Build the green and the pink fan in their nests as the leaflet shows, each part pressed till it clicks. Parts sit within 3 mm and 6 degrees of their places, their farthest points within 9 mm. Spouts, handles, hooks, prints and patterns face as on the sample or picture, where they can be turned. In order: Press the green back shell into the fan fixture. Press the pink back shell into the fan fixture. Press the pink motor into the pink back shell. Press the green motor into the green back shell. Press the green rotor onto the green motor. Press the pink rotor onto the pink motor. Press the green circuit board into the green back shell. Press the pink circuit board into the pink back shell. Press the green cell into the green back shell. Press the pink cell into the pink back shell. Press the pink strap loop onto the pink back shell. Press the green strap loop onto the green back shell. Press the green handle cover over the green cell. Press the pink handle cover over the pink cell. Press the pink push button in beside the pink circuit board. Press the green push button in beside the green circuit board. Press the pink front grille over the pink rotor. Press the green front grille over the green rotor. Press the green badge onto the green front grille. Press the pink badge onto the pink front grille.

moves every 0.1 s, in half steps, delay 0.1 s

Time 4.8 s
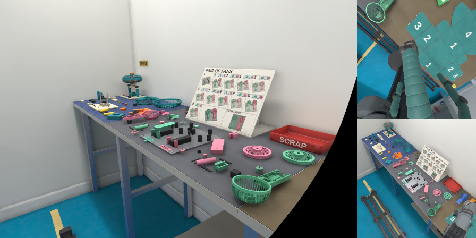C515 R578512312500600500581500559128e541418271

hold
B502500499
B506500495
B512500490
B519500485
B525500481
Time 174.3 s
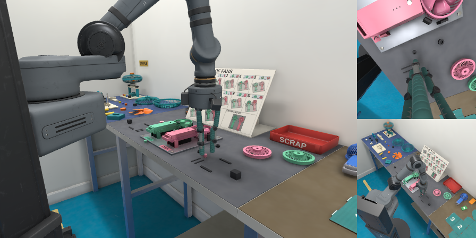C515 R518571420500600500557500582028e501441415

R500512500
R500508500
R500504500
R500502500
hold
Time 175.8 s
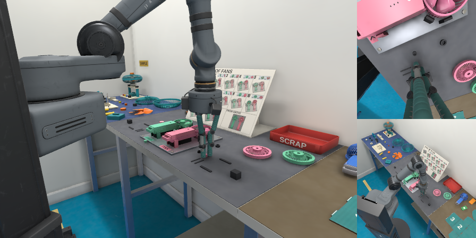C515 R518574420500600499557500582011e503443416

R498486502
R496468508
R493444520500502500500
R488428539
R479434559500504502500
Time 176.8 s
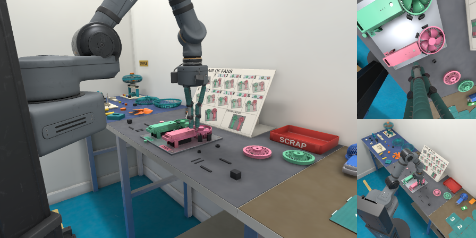C515 R509557445500600499560501580011e483433426

R484510547
R489506527
R495504512
hold
hold
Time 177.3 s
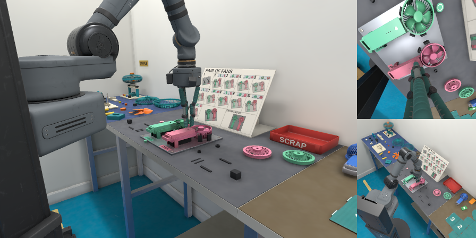C515 R506558454500600500562500579011e480436434

hold
R500504500
R500508500
R500508500
R500508500
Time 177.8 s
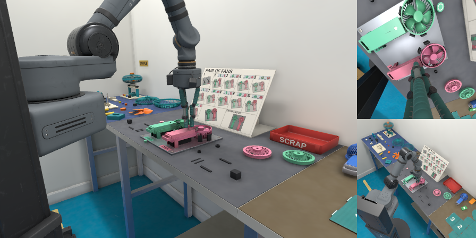C515 R506560454500600500562500579011e481437434

R500506500
R500506500
R500508500
R500508500
R500510500
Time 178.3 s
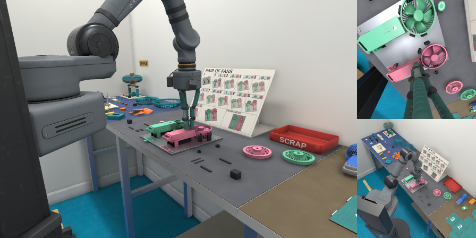C515 R506561454500600500562500579011e482438435

R500514500
R500514500
R500516500
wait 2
R500510500
R500506500
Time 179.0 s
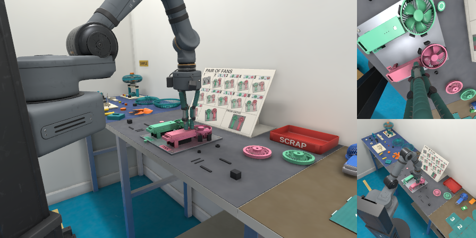C515 R506561454500600500562499579011e482438435

R500502500
R500498500
hold
hold
R500498500500500500510
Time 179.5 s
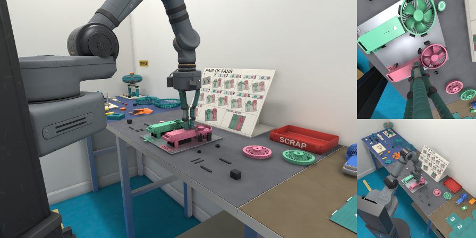C515 R506561454500600500562500579011e482438435

R500498500500500500508
hold
hold
R500500500
R500494500
R500486500
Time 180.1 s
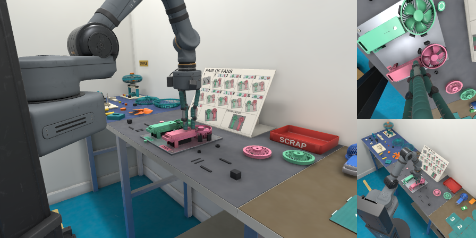C515 R506561454500600500562500579020e482437435

R496478500
R486474501
R468478501
R448486504500502500508
R428494505
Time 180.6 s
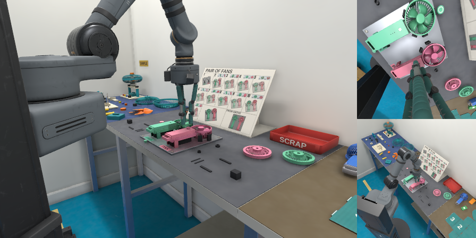C515 R503556454500600500562500579020e477434433

R412500508
R402500506
R400500507e428490511
R408508506
R418518506
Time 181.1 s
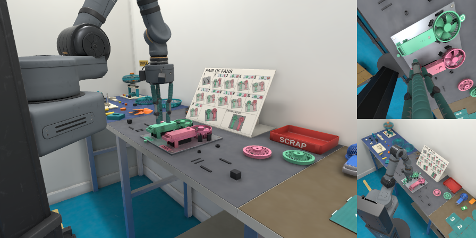C515 R480555456501600500562499578028e461429435

R442540505
R462558504e498536544
R480554501e504538536
R492536500e505528520
R498518500e500518508
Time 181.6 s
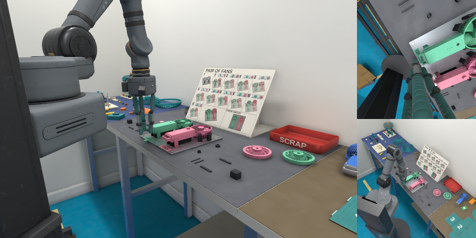C515 R465566457500600500562500578028e455436444

hold
R500500500
hold
hold
R500508500
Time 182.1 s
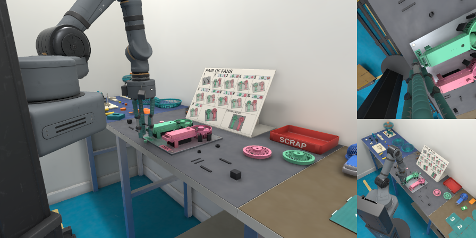C515 R465568457500600500562500578028e455438445

R500516500
R500518500
R500518500500502500500e500516506
R500516500e496516502
R500510500e498512500
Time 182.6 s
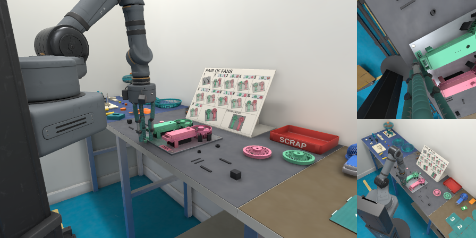C515 R465572457500600500563500578028e456441447

hold
hold
hold
R498500500500500500472
hold
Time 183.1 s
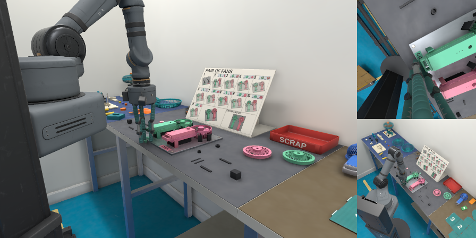C515 R465573457500600500563500578028e456442447

hold
hold
hold
hold
hold
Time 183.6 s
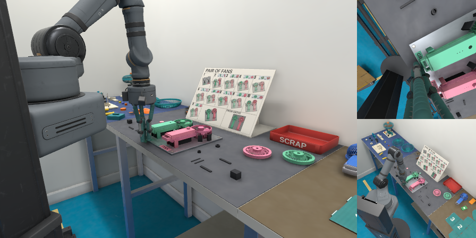C515 R465573457500600500563500578012e456442447

hold
hold
hold
R500486500
R500470500
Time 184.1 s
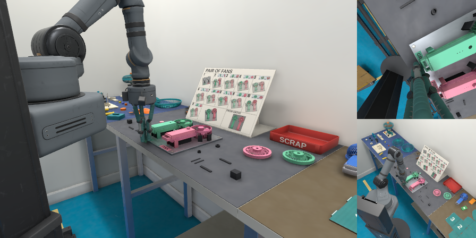C515 R465573457500600500563500578011e456442447

R502444500
R504426502
R512430509
R523450521
R542474538
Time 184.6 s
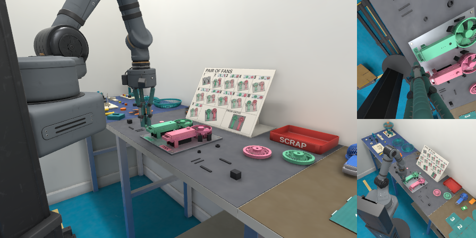C515 R467557458500600500563499578011e449432438

R558494551
R569502563
R571506565
R561508557
R548512544
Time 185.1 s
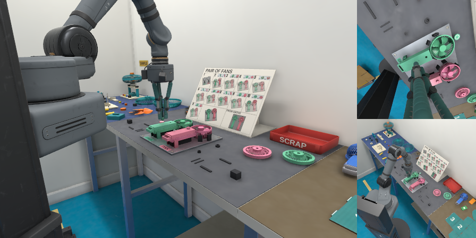C515 R483556473499600499563501578011e458436444

R531510529
R517506515
R506504506
hold
hold
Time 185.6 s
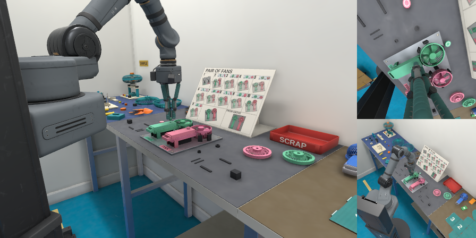C515 R489558478500600500563500578011e464441448

hold
R498504500
R498506500
R500508500
R500508500
R500508500
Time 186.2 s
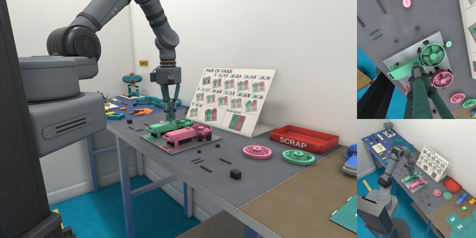C515 R489559478500600500563500578011e464442448

R500506500
R500506500
R500508500
R500510500
R500514500
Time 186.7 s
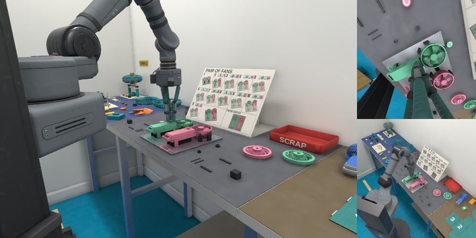C515 R489560478500600500563500578011e464442449

R500514500
R500516500
hold
R500514500
R500510500
R500506500
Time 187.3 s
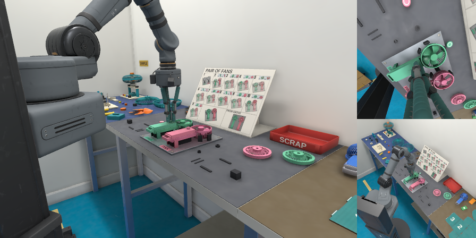C515 R489561478500600501563499578011e464443449

R500502500
R500498500
hold
hold
R500498500500500500510
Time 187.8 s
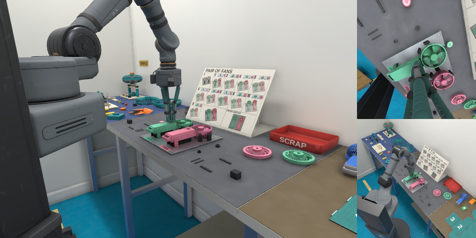C515 R489560478500600500563500578011e464442449

R500498500500500500508
hold
hold
R500496500
R500492500
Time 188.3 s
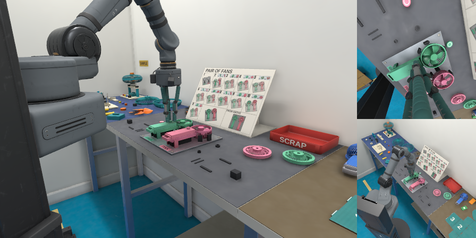C515 R489560478500600500563500578019e464442449

R504484498
R508478494
R519478485
R535486472500502500500
R554494459500506500523
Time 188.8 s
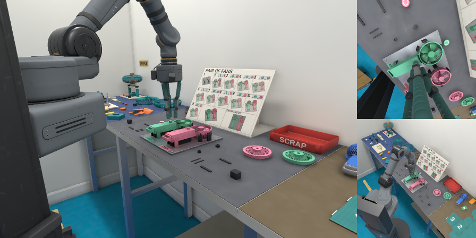C515 R491556477500600500563500578019e464440446

R572498447500508500500
R583498438500506500500
R587500434500506500500e554508463
R587502432500508500500
R587504432498508500500
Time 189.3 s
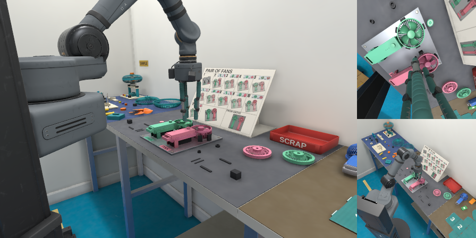C515 R510555462500600500567500574041e477439437

R589506432498508500500
R589512432500508500500
R589520432500508498500
R587524434500506498500
R587528434500506498500
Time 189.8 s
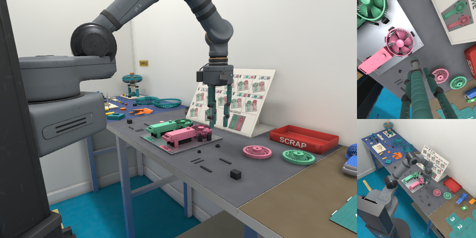C515 R534557444499600500572500569043e495444427

R587530434500508498500
R581528438500508498500
R570524447500506498500
R550518462
R533510474500502498500
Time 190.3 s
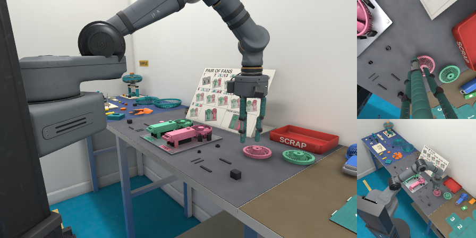C515 R556565427499600500577501564043e512454416

R517506487
R508504496
hold
hold
hold
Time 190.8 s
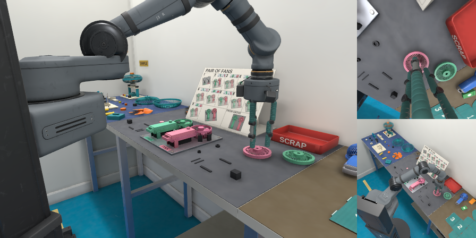C515 R561567424500600500577500564043e516457413

hold
R500506500
R500512500
R500516500
R500516500
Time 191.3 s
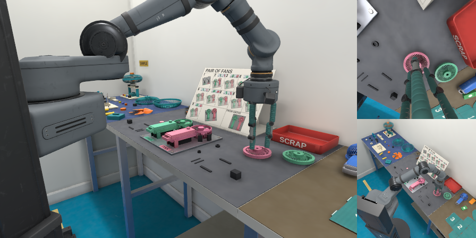C515 R561568424500600500577500564042e516457414

R500514500
R500510502
hold
hold
R500500500500500500472
hold
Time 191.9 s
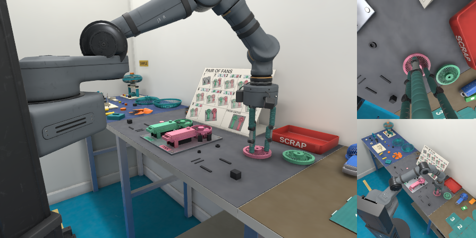C515 R561571424500600500577500564043e517459414

hold
hold
hold
hold
hold
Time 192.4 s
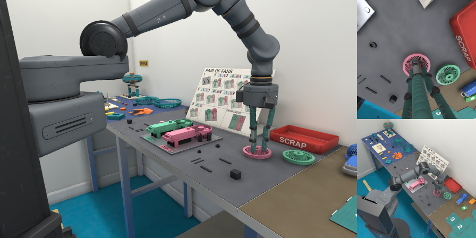C515 R561571424500600500577500564026e517459414

hold
hold
hold
R494486506
R487468513
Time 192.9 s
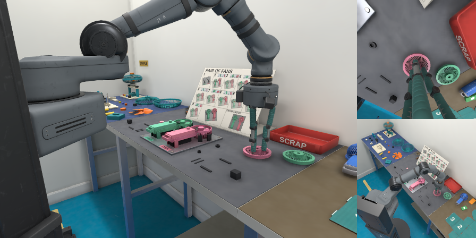C515 R561571424500600500577500564025e517459414

R471444527
R458430540
R442440553
R433460561
R431482565
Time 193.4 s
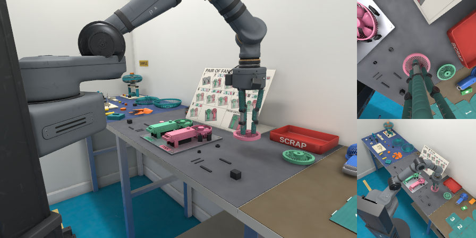C515 R552557432501600500577499564025e507448418

R431494565e448490544
R431500565
R429500565
R431502565
R435504561
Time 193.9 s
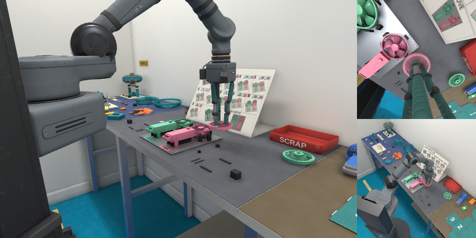C515 R533555450501600500577500564025e492444430

R444506553502500502500
R458508540
R475508523
R489506513
R496504506
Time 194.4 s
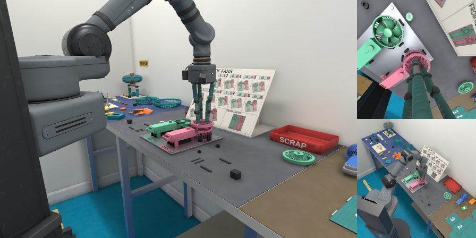C515 R519557462500600500577500563025e484444437

R498504502
hold
hold
hold
R500504500
R500508500498500498500
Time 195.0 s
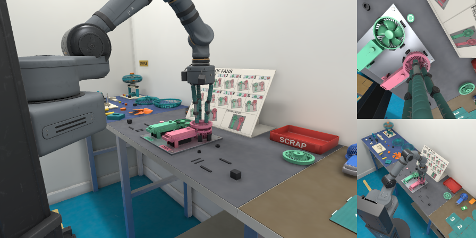C515 R519557463500600501577500564025e484444438

R500510500
R500508500
R500508500
R502508500
R500510500
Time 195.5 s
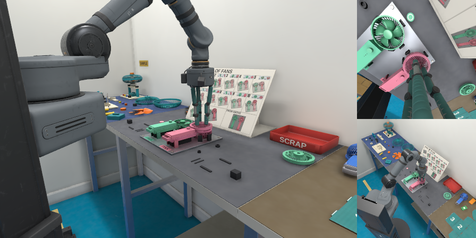C515 R519560463500600500577500564025e484445439

R500512500
R500518500
R500524500
R500528500
R500528500
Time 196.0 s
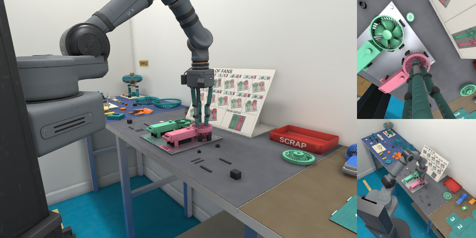C515 R519561463501600500577499563025e485446439

hold
R500526500
R500518500
R500510500
R500504500
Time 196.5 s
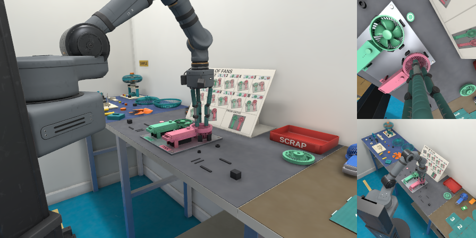C515 R519561463501600500577499564025e485446439

R500498500
hold
hold
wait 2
R500496500500502502510
hold
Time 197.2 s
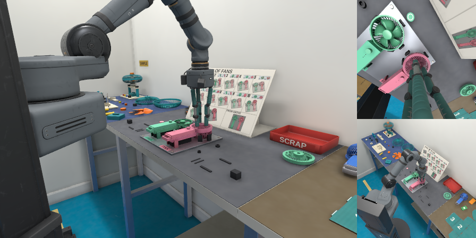C515 R519561463501600500577499564025e484446439

hold
R500502498
R500498500
R500492500
R500482498500500500507
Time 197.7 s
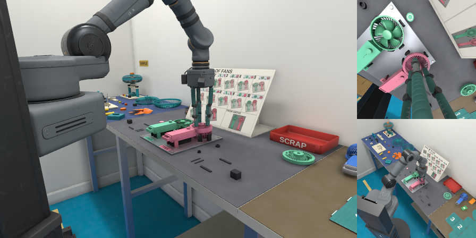C515 R519560463500600500578500563036e485445439

R504474498
R514476491
R527484481500502500500
R545492466500504500500
R562498453500506500500
